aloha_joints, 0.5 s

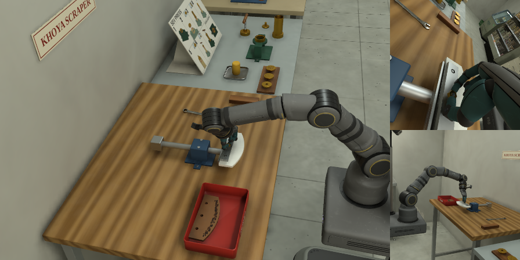R joints -20 36 -13 72 -24 92 122, 511 -5 72, 1 0 -100, -36 -93 -1, 3, tips 14 27 90, 16 48 92, 6 37 53. Torso joints 461. Base. Camera 273 1031 1023, 25 -73 -63, -96 -28 -6
[-0.347, 0.622, -0.227, 1.248, -0.419, 1.611, 2.131, 0.04, 0.014, 0.027, 0.090, 0.016, 0.048, 0.092, 0.006, 0.037, 0.053, 0.461, 0.000, 0.000, 0.000]

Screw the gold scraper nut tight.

[-0.315, 0.747, -0.255, 1.053, -0.308, 1.796, 2.283, 0.00, 0.015, 0.033, 0.088, 0.017, 0.042, 0.088, 0.006, 0.037, 0.054, 0.461, 0.000, 0.000, 0.000]
